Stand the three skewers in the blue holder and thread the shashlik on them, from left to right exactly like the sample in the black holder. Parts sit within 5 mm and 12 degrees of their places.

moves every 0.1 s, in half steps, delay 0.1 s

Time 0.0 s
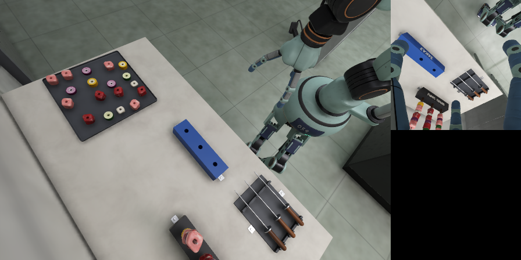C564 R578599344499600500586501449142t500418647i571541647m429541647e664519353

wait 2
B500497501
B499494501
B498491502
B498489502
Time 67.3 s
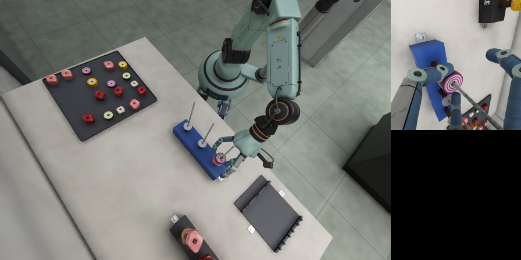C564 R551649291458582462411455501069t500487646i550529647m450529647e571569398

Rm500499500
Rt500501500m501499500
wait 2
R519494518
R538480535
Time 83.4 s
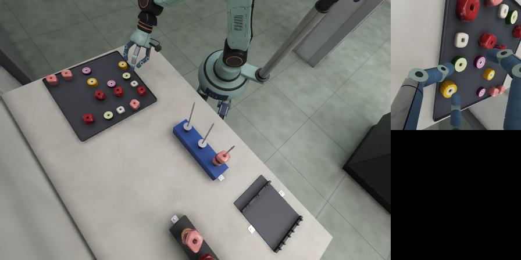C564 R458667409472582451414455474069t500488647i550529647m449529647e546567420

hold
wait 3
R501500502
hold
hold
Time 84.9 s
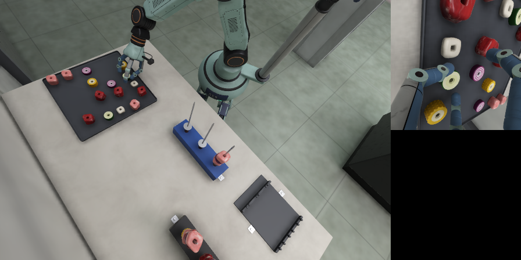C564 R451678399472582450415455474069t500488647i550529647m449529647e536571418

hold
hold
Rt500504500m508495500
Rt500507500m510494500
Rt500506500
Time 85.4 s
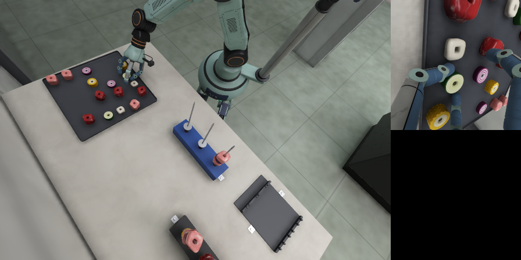C564 R451679399471582450415454474067t500490647i550529647m451529647e534572418

Rt500501500
Rt500498500m503498500
Rt500495499m504497500
Rm505497500
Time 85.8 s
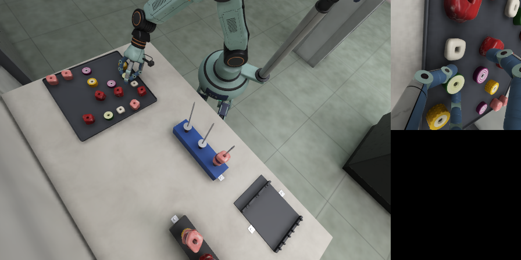C564 R451679399471582450415454474059t500493647i550529647m458524647e534572418

Rt500496499
hold
Rt500502500m503498499
Rt500508499
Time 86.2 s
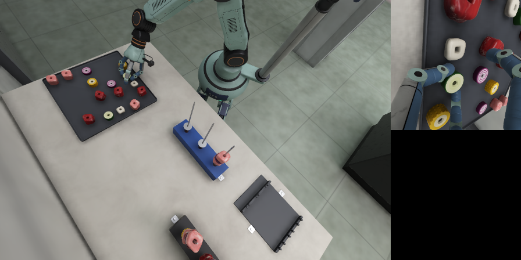C564 R451679399471582450415454474060t500488646i550529647m461522647e534572418

hold
Rt500503501m508495500
Rt500500501
Rt500499501
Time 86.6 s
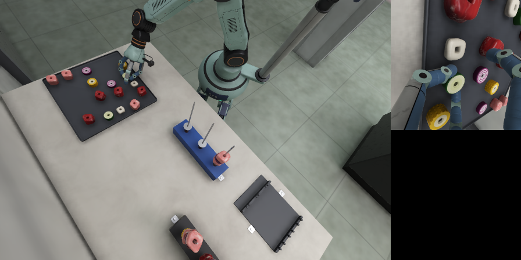C564 R451679399471582450415454474057t500493647i550529647m461523647e534572418

hold
Rt500501498
Rt500502497
Rt500503496m506496499
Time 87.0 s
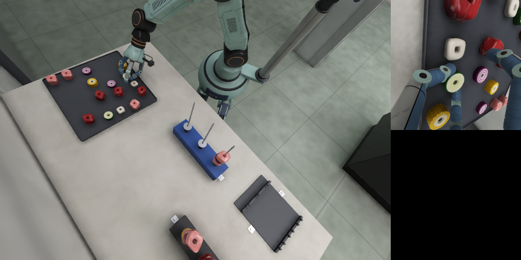C564 R451679399471582450415454474057t500491648i550529647m463522648e534572418

hold
hold
hold
R502472499
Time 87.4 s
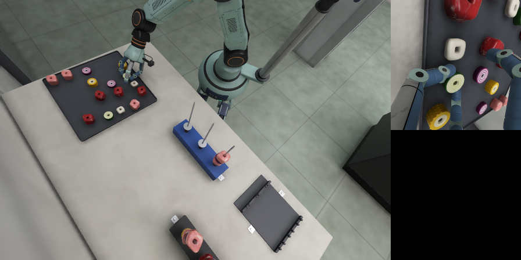C564 R451679399471582450415454474057t500491645i550529647m463522648e534572418

R504440495502502499500
R520414479506504498500
R535400459509506496500
R551400439514510496500
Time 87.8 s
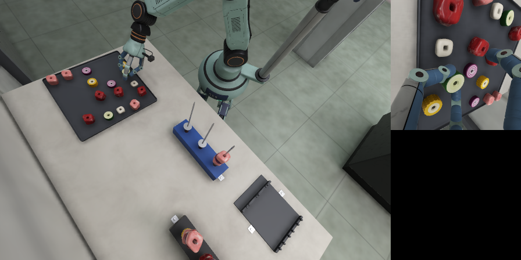C564 R452668397471583452414455475057t500491645i550529647m463522648e543569417

R560406428516512494500
R566406422517512493500
R568406421517512493500
R565408425517512493500
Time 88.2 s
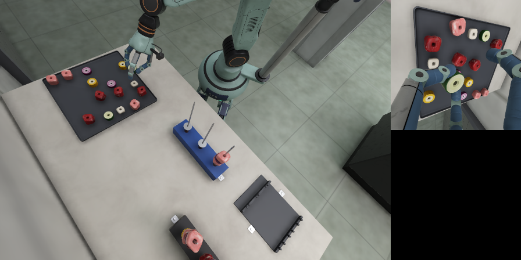C564 R465647382470588464411461477057t500491645i550529647m463522648e565563415

R565408425517514493500
R564410423517514493500
R566410422516512494500
R569418420511512495500
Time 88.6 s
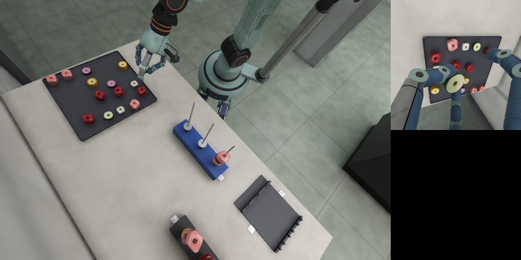C564 R479627366471593479408467481057t500491645i550529647m463522648e575562419

R574426417507512496500
R581438412502510499500
R587452411497506502500
R593468409489504505500
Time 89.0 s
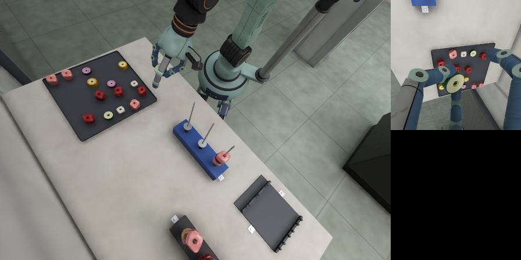C564 R496610348470595487406469487057t500491645i550529647m463522648e574562420

R598482408483504507500
R599496407477502508500
R599506407473500511500
R600510409474500512500
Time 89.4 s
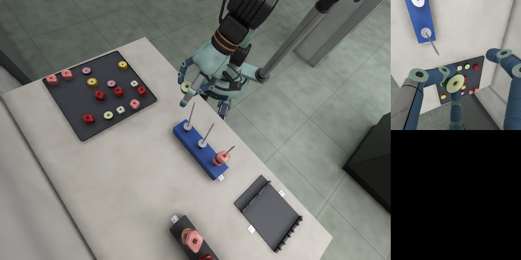C564 R517605328464591477408462494057t500491645i550529647m463522648e572561422

R599512407478500510500
R591518410484500506500
R581520417489500502500
R563516436494498502500
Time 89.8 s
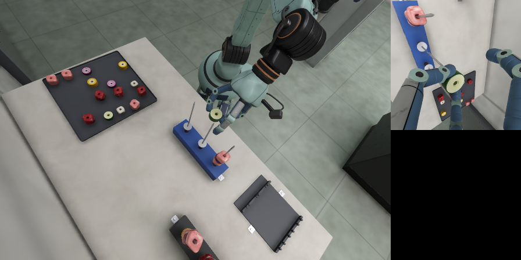C564 R538606309457583464411455501057t500491645i550529647m463522648e569562418

R543512457
R520508479
hold
hold
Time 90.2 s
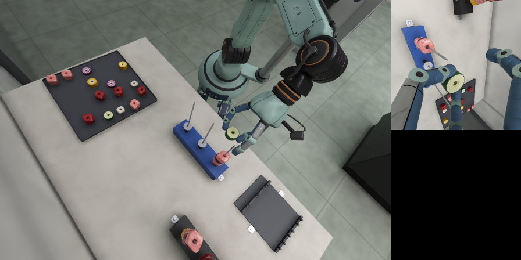C564 R548609299457582462411454502057t500491645i550529647m463522648e570564409

R498500501
hold
hold
R509502482
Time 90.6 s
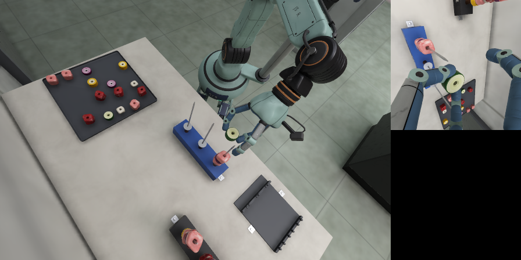C564 R548609298457582462411454502057t500491645i550529647m463522648e570564409

R517506464
R515518466
R509524477
R504530492
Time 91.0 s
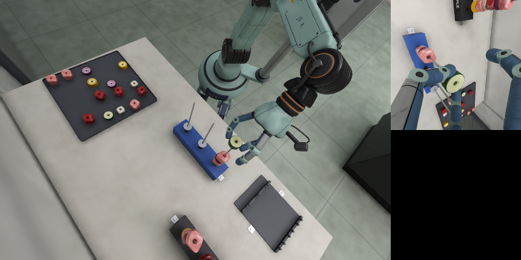C564 R551611293457582462411454502057t500491645i550529647m463522648e571566404

R502542499
R500560500
R500576500
R500580500
